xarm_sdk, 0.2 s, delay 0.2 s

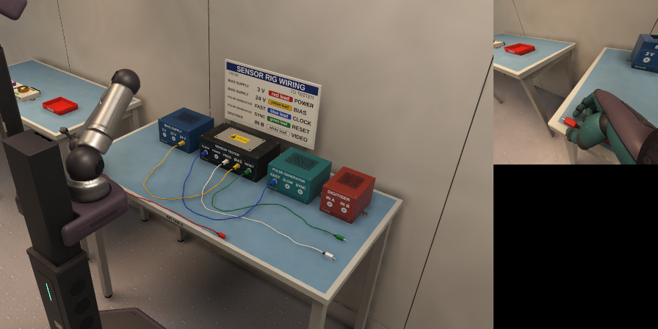R 319 447 22, -10 57 -81, 99 17 0, 14, tips 15 26 124, 15 67 126, 7 43 74, -10 40 66, -21 39 59. Base. Camera -628 -1135 1077, 69 49 -53, 60 -80 3
arm.set_servo_cartesian([319.4, 447.0, 22.5, -179.9, -35.5, 99.8])
arm.set_gripper_position(120)
arm.move_thumb(15.3, 26.5, 124.0)
arm.move_index(15.3, 66.8, 125.5)
arm.move_middle(6.7, 43.3, 73.6)
arm.move_ring(-9.7, 40.1, 65.6)
arm.move_little(-21.2, 39.1, 59.4)
base.move(0.0, 0.0, 0.0)

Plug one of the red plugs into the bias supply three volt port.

arm.set_servo_cartesian([318.3, 449.6, 14.6, -179.9, -35.5, 99.8])
arm.set_gripper_position(111)
arm.move_thumb(15.4, 28.4, 124.0)
arm.move_index(15.3, 64.2, 125.5)
arm.move_middle(6.6, 42.8, 73.1)
arm.move_ring(-9.7, 40.1, 65.2)
arm.move_little(-20.7, 39.0, 59.0)
